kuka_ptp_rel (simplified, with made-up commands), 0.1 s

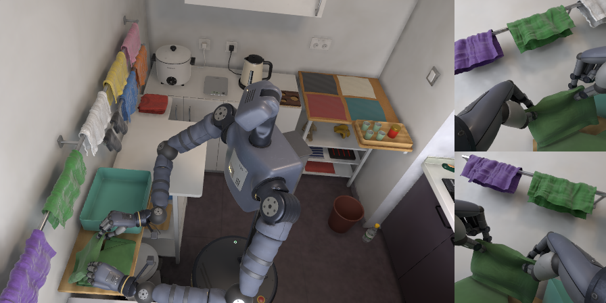R joints 47 20 -82 91 -47 -73 111, 642 -22 217, 85 10 -52, 53 -20 82, 0, tips 16 34 125, 17 53 126, 7 45 63, -10 43 56, -22 42 51. L joints 35 29 -44 76 -20 14 77, 685 85 216, 55 -64 -53, -53 21 -82, 0, tips 14 -36 125, 17 -53 126, 7 -45 63, -10 -43 56, -22 -42 51. Torso joints 849. Base. Camera 527 678 1370, -32 -61 -73, -92 37 9

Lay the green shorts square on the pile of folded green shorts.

R: PTP_REL {A1 -0.77, A2 -0.23, A3 -0.29, A4 0.23, A5 -0.80, A6 -0.64, A7 0.09}
L: PTP_REL {A1 -1.39, A2 0.38, A3 0.73, A4 0.92, A5 0.06, A6 0.18, A7 -0.61}
L: GRIP(0.4)
